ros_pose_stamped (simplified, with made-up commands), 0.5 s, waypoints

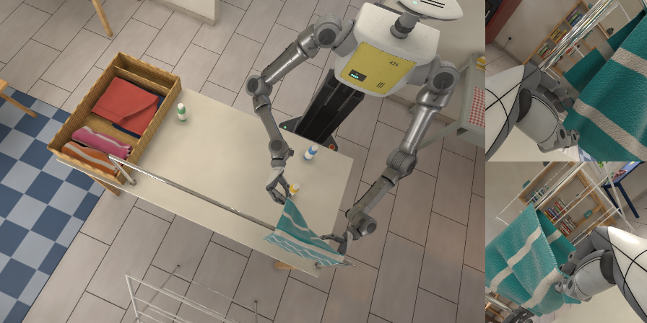R 707 -112 1066, 50 84 -24, 86 -51 0, 0, tips 17 40 135, 25 54 136, 4 54 136, -11 51 131. L 807 97 981, 32 -94 -14, -95 -32 -1, 37, tips 14 -24 134, 25 -77 135, 6 -78 135, -12 -78 131. Base. Camera 1061 -293 2218, -35 -4 -93, -38 92 10
right_pose: {position: {x: 0.7067, y: -0.1120, z: 1.0661}, orientation: {x: -0.684, y: -0.390, z: -0.536, w: 0.305}}
right_gripper: {position: 0.0000}
right_thumb: {thumb_x: 0.0167, thumb_y: 0.0398, thumb_z: 0.1351}
right_index: {index_x: 0.0251, index_y: 0.0538, index_z: 0.1356}
right_middle: {middle_x: 0.0043, middle_y: 0.0539, middle_z: 0.1361}
right_ring: {ring_x: -0.0115, ring_y: 0.0511, ring_z: 0.1314}
left_pose: {position: {x: 0.8068, y: 0.0972, z: 0.9810}, orientation: {x: 0.612, y: -0.444, z: 0.535, w: 0.377}}
left_gripper: {position: 0.0375}
left_thumb: {thumb_x: 0.0142, thumb_y: -0.0240, thumb_z: 0.1339}
left_index: {index_x: 0.0250, index_y: -0.0774, index_z: 0.1351}
left_middle: {middle_x: 0.0065, middle_y: -0.0780, middle_z: 0.1353}
left_ring: {ring_x: -0.0115, ring_y: -0.0778, ring_z: 0.1315}
base: {forward: 0.0000, left: 0.0000, turn_left: 0.000}

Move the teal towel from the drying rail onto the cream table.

right_pose: {position: {x: 0.7066, y: -0.1124, z: 1.0664}, orientation: {x: -0.683, y: -0.390, z: -0.536, w: 0.306}}
right_thumb: {thumb_x: 0.0215, thumb_y: 0.0749, thumb_z: 0.1183}
right_index: {index_x: 0.0199, index_y: 0.0340, index_z: 0.1268}
right_middle: {middle_x: 0.0058, middle_y: 0.0432, middle_z: 0.1297}
left_pose: {position: {x: 0.8077, y: 0.0854, z: 0.9801}, orientation: {x: 0.608, y: -0.449, z: 0.528, w: 0.387}}
left_gripper: {position: 0.0367}
left_thumb: {thumb_x: 0.0146, thumb_y: -0.0243, thumb_z: 0.1339}
left_index: {index_x: 0.0250, index_y: -0.0769, index_z: 0.1351}
left_middle: {middle_x: 0.0065, middle_y: -0.0787, middle_z: 0.1354}
left_ring: {ring_x: -0.0116, ring_y: -0.0781, ring_z: 0.1315}
base: {forward: 0.0000, left: 0.0004, turn_left: 0.000}
